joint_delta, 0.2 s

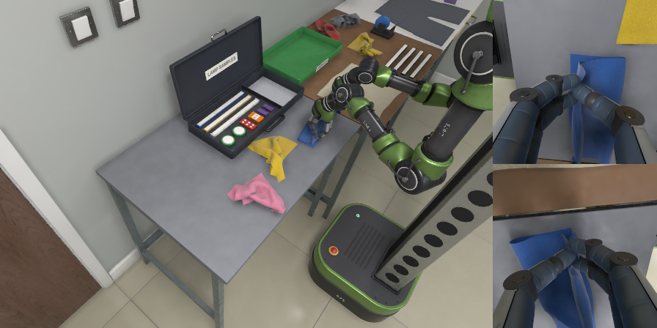R joints -18 -8 106 -12 -61 -160, 457 -116 845, -3 0 -100, -100 -1 3, 0, tips 0 -7 145, 12 2 146, -12 3 146. L joints -25 -9 109 -18 -66 -151, 435 84 862, -3 0 -100, 100 2 -3, 0, tips 0 6 145, 12 -3 146, -12 -2 147. Torso joints 698. Base. Camera 115 1000 1761, 37 -52 -77, -77 -63 5

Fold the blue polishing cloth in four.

R503507481501513499500t500523487i500481490m500482490 L504505480501515501500t500477487i500517491m500520489 B500500500
